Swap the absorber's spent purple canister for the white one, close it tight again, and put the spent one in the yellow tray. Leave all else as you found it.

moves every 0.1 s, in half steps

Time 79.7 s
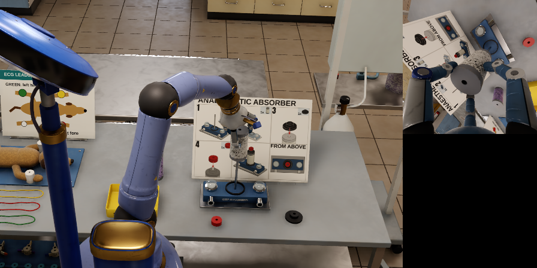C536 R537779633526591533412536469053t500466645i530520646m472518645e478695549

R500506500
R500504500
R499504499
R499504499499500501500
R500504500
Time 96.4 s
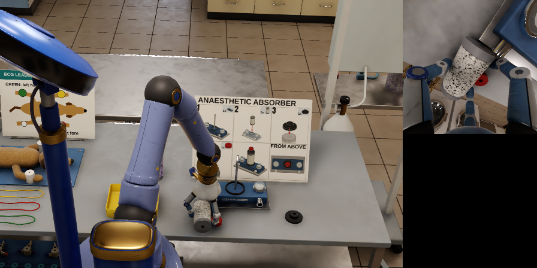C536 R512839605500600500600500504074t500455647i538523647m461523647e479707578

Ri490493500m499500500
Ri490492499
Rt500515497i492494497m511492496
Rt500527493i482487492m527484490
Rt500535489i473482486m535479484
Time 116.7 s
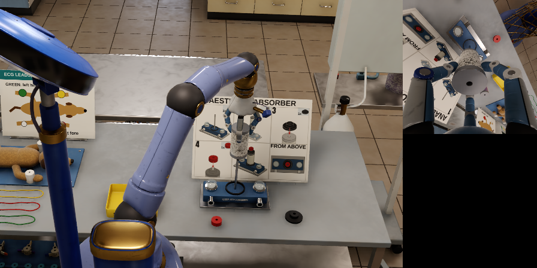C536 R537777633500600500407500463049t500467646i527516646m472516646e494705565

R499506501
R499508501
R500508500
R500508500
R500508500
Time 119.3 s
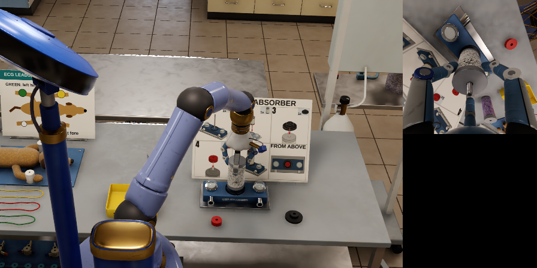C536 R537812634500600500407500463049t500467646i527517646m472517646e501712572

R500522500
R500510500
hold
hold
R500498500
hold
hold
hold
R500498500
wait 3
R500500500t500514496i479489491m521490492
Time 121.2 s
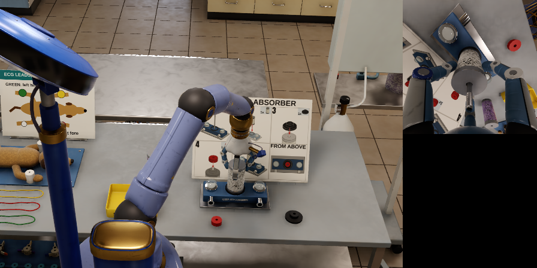C536 R537815634500600500407500463054t500464646i530518646m470518646e502713573

Rt500490500i508505500m492504500
Rt500493500i507504500
Rt500497500i504502500m496502500
hold
hold
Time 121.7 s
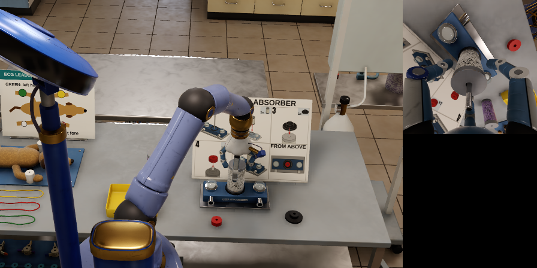C536 R537815634500600500407500463071t500456646i537522646m463522646e502713573

R501492499
R501462499
R500430500
R500408500
R501404496
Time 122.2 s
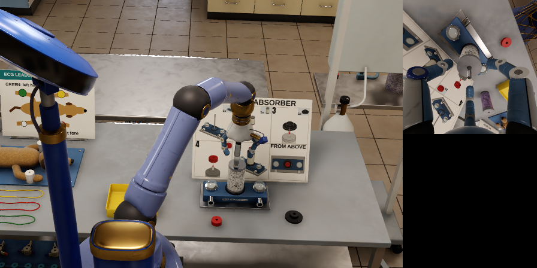C536 R537799633500600501407501464071t500456646i537522646m463522646e498709569

R507416482499502501500
R514434460499506501500
R527460434499508501500
R533484414500510500500
R539500405500510500500
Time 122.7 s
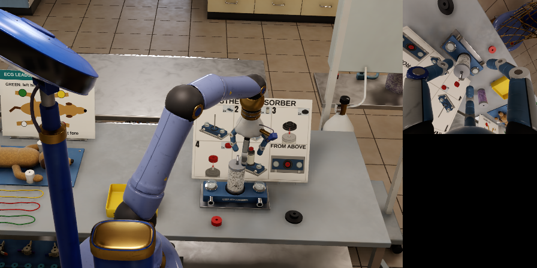C536 R544787617500600501405501470071t500456646i537522646m462522646e494702558

R542514408499510501500
R546526413497510500500
R549534418499512499500
R553542425500512500500
R558552437500510500500
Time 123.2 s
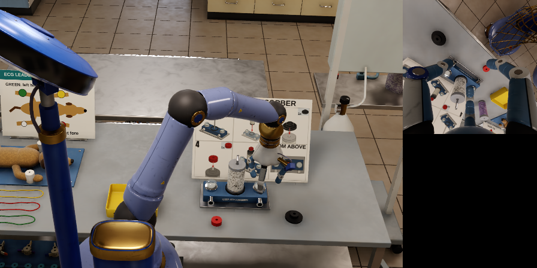C536 R557796594500600501402500480071t500456646i537522646m463522646e496700551

R563564455499510499500
R565570478499510499500
R566572505499510499500
R562572529499510499500
R556570548500510497500
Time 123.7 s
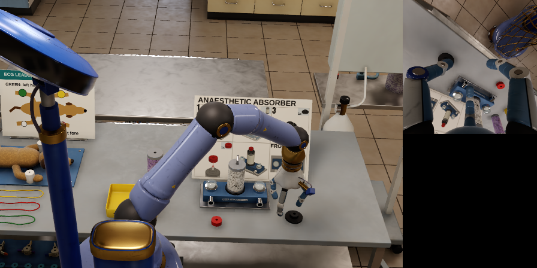C536 R575816594499600500401499490071t500456646i537522646m463522646e513712556

R551566560501512499500
R546560567501512499500
R541554570500510497500
R531542560500508497500
R520528543503506497500
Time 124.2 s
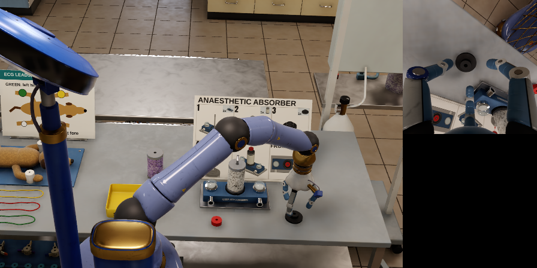C536 R586830610499600499400499499071t500456646i537522646m462522646e525732568

R510514521
hold
hold
hold
hold
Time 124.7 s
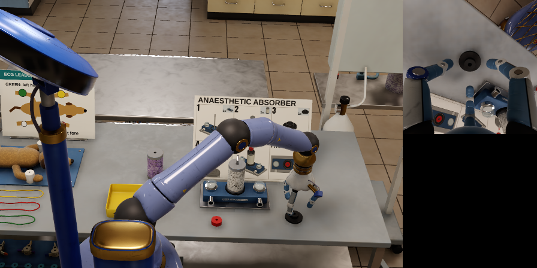C536 R587831611500600500400500500071t500456646i537522646m462522646e526734569

R499512501t500503500i498498500m503498500
R499526501t500509500i493495500m507496500
R500530500t500512500i490494500m510494500
R500530500t500512500i490494500m510494500
R500528500t500512500i490494500m510494500
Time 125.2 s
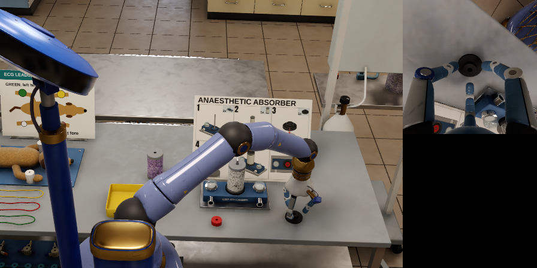C536 R587838611500600500400500500048t500469646i528516647m472516646e528737570

R500526500t500511500i490494500m510494500
R500516500t500512500i490494500m510494500
Rt500511500i489494500m510494500
Rt500502499i497498499m503498499
Rt500506496i490494495m509495495
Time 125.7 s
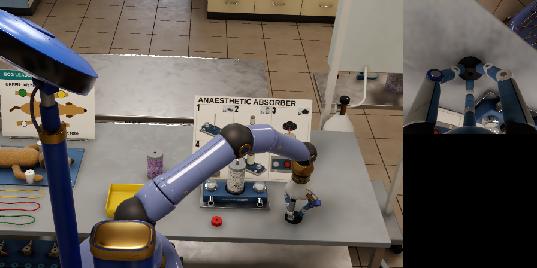C536 R587841611500600501400500500026t500480647i519511647m481511647e529739571

Rt500513493i483490489m517490490
Rt500517492i479488487m521488488
R500498500i480489488m520489489
R500484500
R500466500m519489489
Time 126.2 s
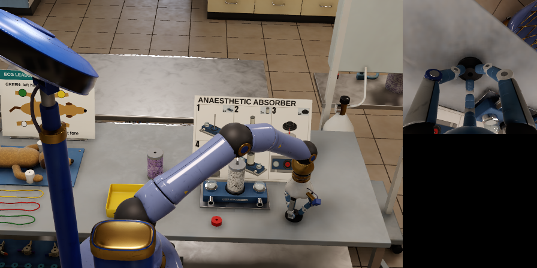C536 R587839611500600501400500500023t500481646i518510646m483510646e528738571

R497440500500498500500
R494416503499494501500t500515493
R487404507499492501500
R479402510500490500500
R470404513500488500500
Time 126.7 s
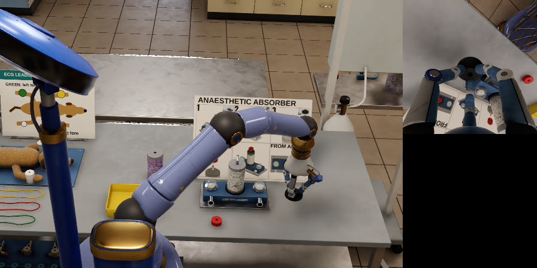C536 R583815613501600501400501493023t500481646i517510646m482510646e522727568

R465408515499488501500
R455412522499488501500
R445420527499488501500
R436428529499488501500
R428436532499488501500
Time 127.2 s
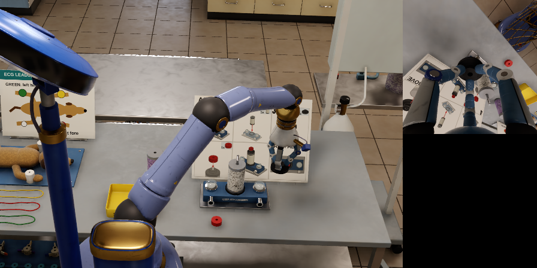C536 R568793620501600500402501481023t500481646i517510646m482510646e511715566

R421446536500488500500
R416458538501486501500
R415472539500488503500
R413486540499488501500
R418506539499488501500
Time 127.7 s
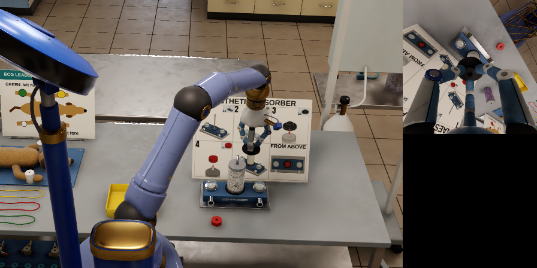C536 R545785631501600500405501469023t500481646i517510646m482510646e499707566

R432526531500488503500
R460536517501490501500
R486536506500494500500
R497522500
R500508500
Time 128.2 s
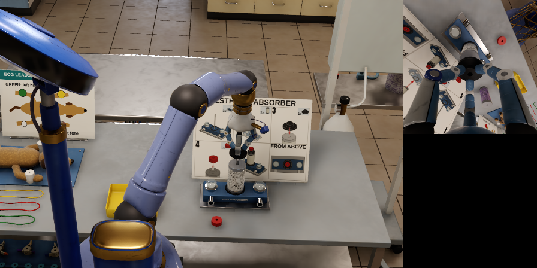C536 R537792634500600500407500464023t500481646i517510646m482510646e496707568

hold
hold
hold
R503504500
R503508500
R500510500
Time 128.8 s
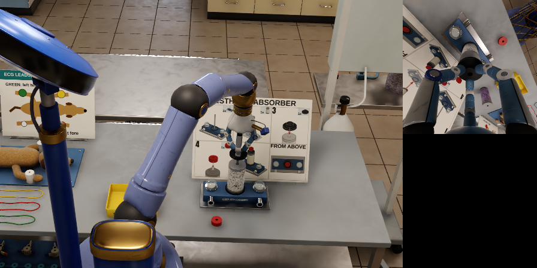C536 R538794634500600500407500464023t500481646i517510646m482510646e497707568

R500510500
R500510500
R500512500
R500512500
R500510500
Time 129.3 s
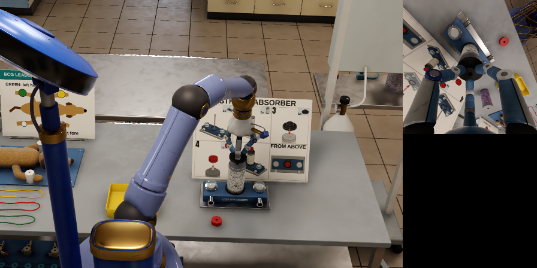C536 R538797634500600500407500464023t500481646i517510646m482510646e498708569

R500508500
R500510500
R500510500
R500510500
R499508499
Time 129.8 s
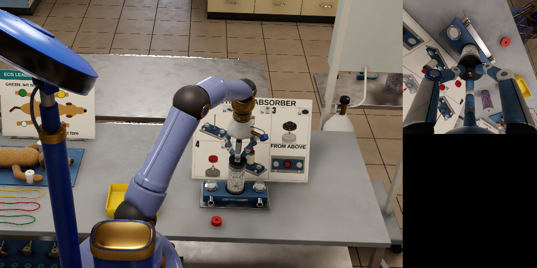C536 R538800634500600500407500464023t500481646i517510646m482510646e498709569

R499506499
hold
hold
hold
R500514500
R500524500
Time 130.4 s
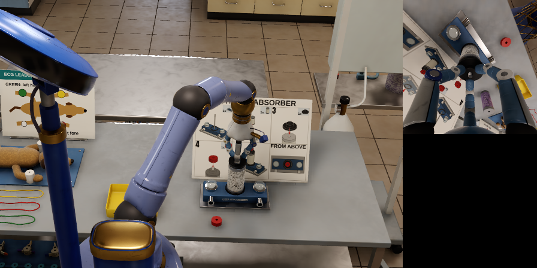C536 R537802634500600500407500464023t500481646i517510646m482510646e498709570

R501518501
hold
hold
R500500500
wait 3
R500500500
hold
hold
Ri481489489m519488489
Rt500511495i486492493m513491493
R500502500t500503498i496498498m504497498
R500506500t500499500i501500500m500501500
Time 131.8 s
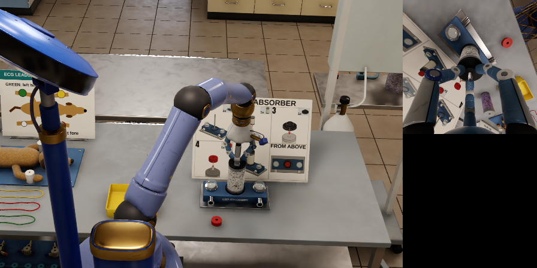C536 R538803634500600500407500464024t500481646i518510646m482510646e499710570

Rt500499500i501501500m499501500
Rt500498500i501501500m499501500
Rt500498500i502501500m498501500
Rt500492500i506503500m494503500
Rt500484501i513508501m487507501
Rt500476501i520512501m480512501
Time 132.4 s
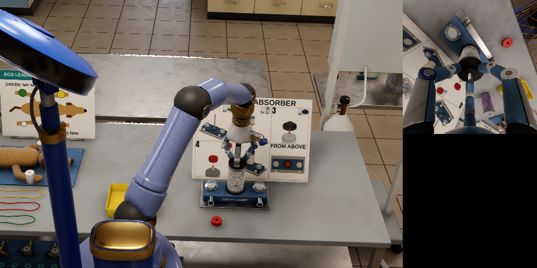C536 R538804634500600500407500464043t500469646i525514646m475514645e499710570

Rt500477500i521513500m479513500
Rt500491500i514508500m484509500
Rt500501500i502501500m498501500
Ri496498501m504497501
Ri495497501
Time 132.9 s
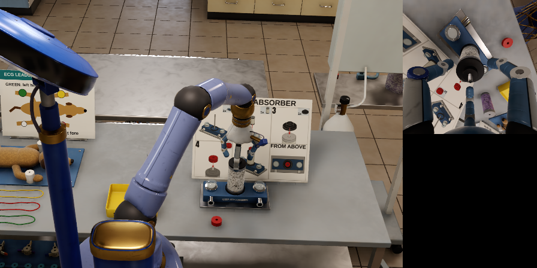C536 R538804634500600500407500464071t500458646i538522647m462522646e499710570

Rm504498500
Ri498499500m502499500
hold
hold
R500490500
R500460500
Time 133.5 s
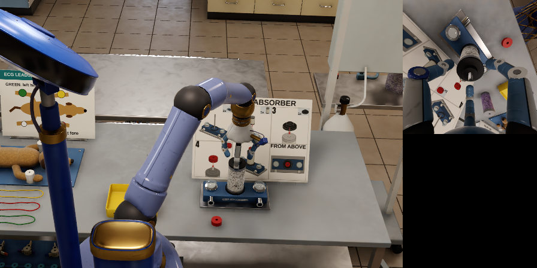C536 R538802634500600500407500464067t500458646i536521647m464521647e499709570

R501432496
R499426482
R493436465
R488462436500502500500
R485490414
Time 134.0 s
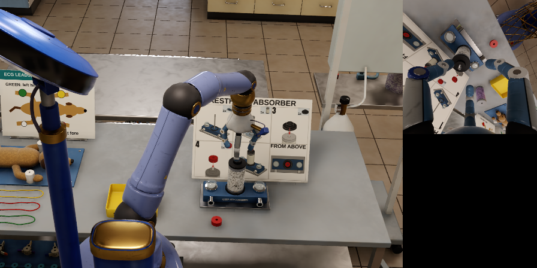C536 R536787623501600501406501465067t500458646i536521647m464521647e492702561

R484514407499502501500
R482534408499502501500
R479550416499502501500
R478560423499502501500
R476572439499502501500
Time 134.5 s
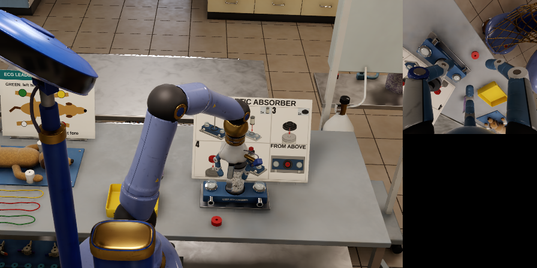C536 R530800600500600501406500466067t500458646i536521647m464521647e484696548

R475582455499502499500
R475588477499504499500
R475592497
R477592517500502500500
R479584527500502500500
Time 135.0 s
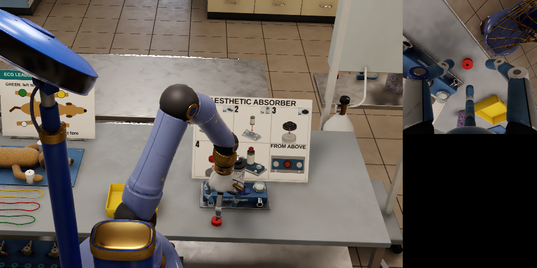C536 R523825598500600500405500469067t500458646i536521647m464521647e491699555

R481564527
R489542523
R494520511
hold
hold
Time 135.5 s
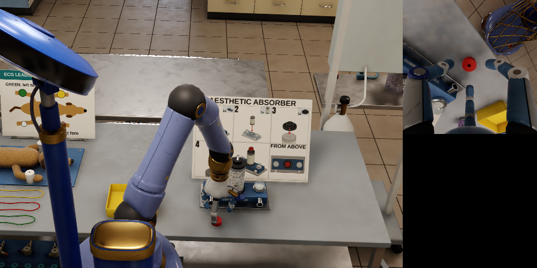C536 R521833602500600500405500469067t500458646i536521647m464521647e495704563

hold
R501520501t500503500i497498500m503498500
R500540503t500509500i492495500m508496500
R500546503t500512500i489494500m510494500
R500540500t500512500i489494500m511494500
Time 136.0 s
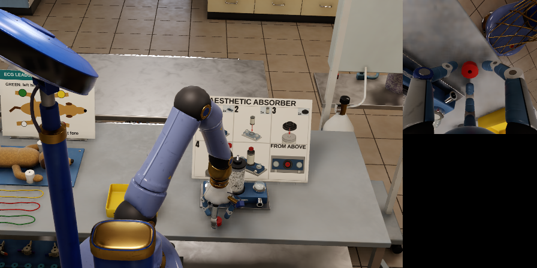C536 R521841602500600500405500469049t500468646i528516647m472516647e499708567

R500522500t500512500i489494500m511494500
R500506500t500511500i489494500m511494500
Rt500502500i497498499m503498499
Rt500506497i490494495m509495495
Rt500513494i483490490m517490491
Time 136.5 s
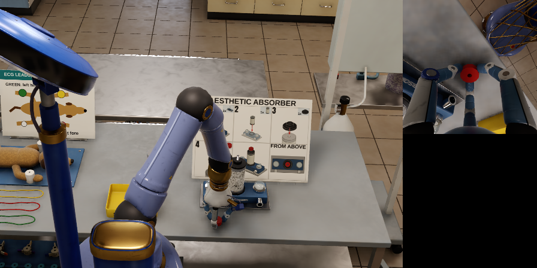C536 R521843602500600500405500469031t500476646i520512646m480511646e500710569

Rt500517492i479488488m521488489
R500498500
R500486500t500517492i479488488m520489489
R501468499
R504446487500496500500i478487488m521488488
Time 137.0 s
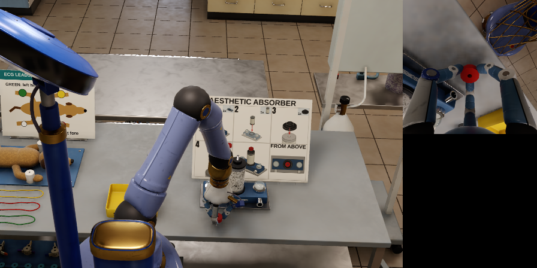C536 R522838602500600500405500469029t500477646i520511646m481511646e499708567

R510428479500492500500t500517492
R516416473500486500500i478487487m521487488
R519410473499482501500
R521408482499482501500
R523406494499480501500
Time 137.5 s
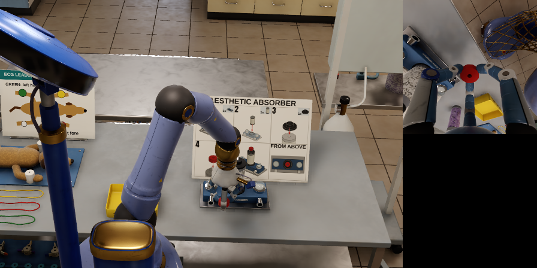C536 R526814595501600500411501455029t500477646i519511646m481511646e488697550

R524410516499480501500
R524414536500480500500
R524422552500480500500
R522432565499480501500
R521444578499480501500
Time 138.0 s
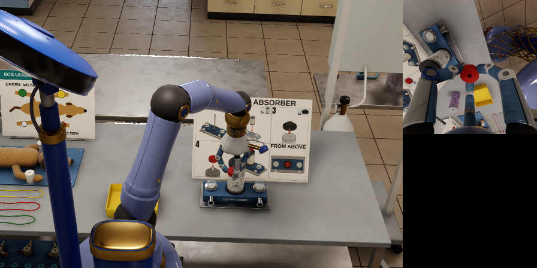C536 R532792608500600500421500439029t500477646i519511646m481511646e486696549

R519456585500480500500
R518466592501480501500
R516480593501480501500
R514506582500480500500
R510528561501480499500
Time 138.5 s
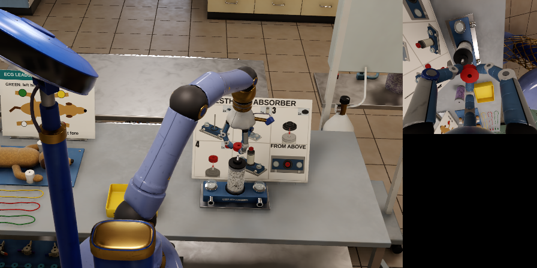C536 R537788631500600499434499425029t500477646i519511646m481511646e496704562

R504538535501484499500
R501540513501490499500
R500524503503494500500
R500508500
hold
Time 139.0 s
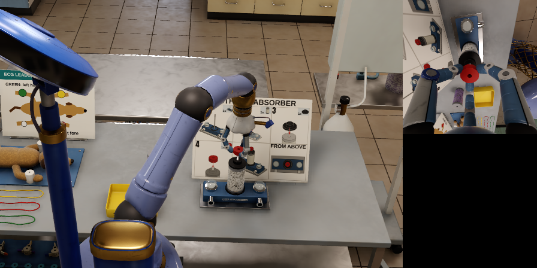C536 R537794634500600500440500420029t500477646i519511646m481511646e500708566

hold
hold
R500504500
R500510500
R500512500
R500510500
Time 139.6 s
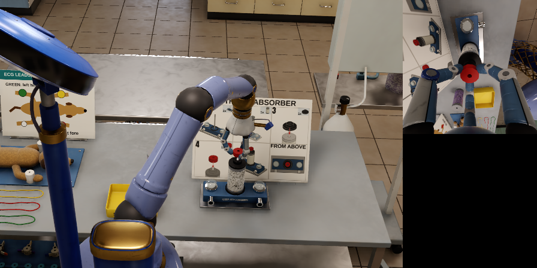C536 R537796634500600500440500420029t500477646i519511646m481511646e500708566

R500510500
R500510500
R499510499
R499510499t500518491i479487488
R500510500
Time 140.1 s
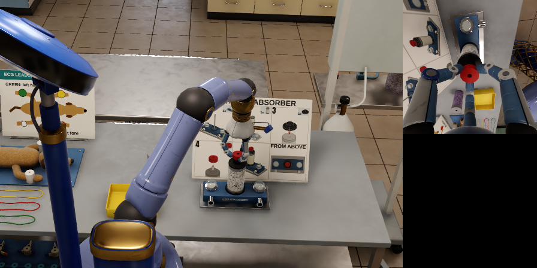C536 R537799634500600500440500420029t500477645i519511646m481511646e501709567

R500510500
R500510500
R500500500
hold
hold
hold
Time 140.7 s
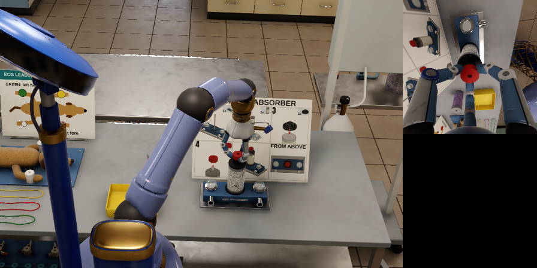C536 R537799634500600500440500420029t500478645i519511646m481511645e501709567

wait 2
R500502500500502500500
R500502500500516500500
R500502500500536500500
R500502500500566500500
R500502500500594500500
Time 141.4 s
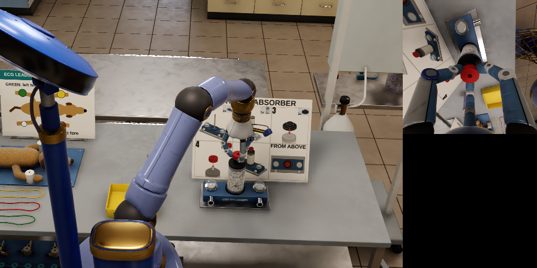C536 R537799634500600501420500440029t500478645i520511646m481511645e499708568

R499502499500606500500
R499502499499610501500
R499502499499610501500
R499502499500608500500
R499502499500608500500
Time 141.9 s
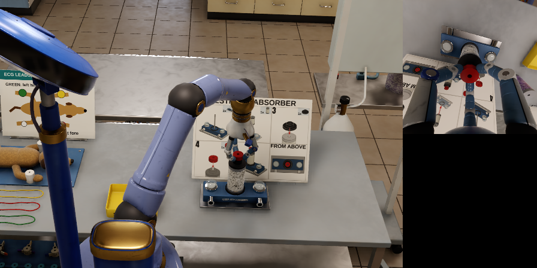C536 R537799634500600501407500538029t500477645i519511646m481511645e495708571

R499502499500608500500
R499502499499608501500
R499502499499610501500
R499502499500610500500
R497502500500608500500
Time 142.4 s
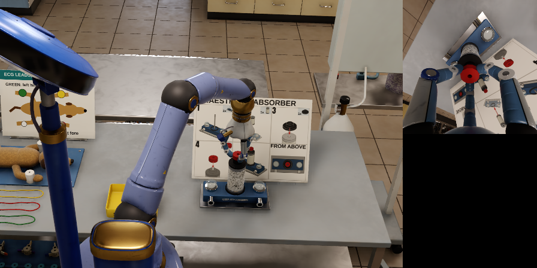C536 R537799634500600500485500599029t500478645i519511646m481511646e490708574

R497502500500608500500
R497502500500608500500
R497502500500610500500m520486488
R499502501500608500500
R499502501500608500500
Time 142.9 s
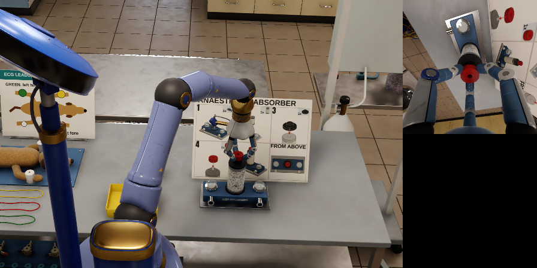C536 R537799634500600500578500563029t500478645i519511646m481511646e485709578

R499502501500608500500
R499502501500608500500
R499500501500610500500
R500500500500610500500
R500502500501608499500
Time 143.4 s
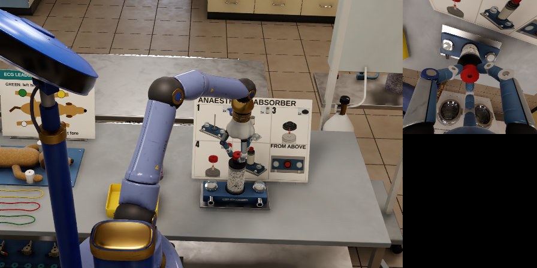C536 R537799634500600500594500465029t500478645i519511646m481511646e481711582

R500500500501608499500
R500500500500608500500
R500500500500606500500
R500500500499606499500
R500500500499606499500
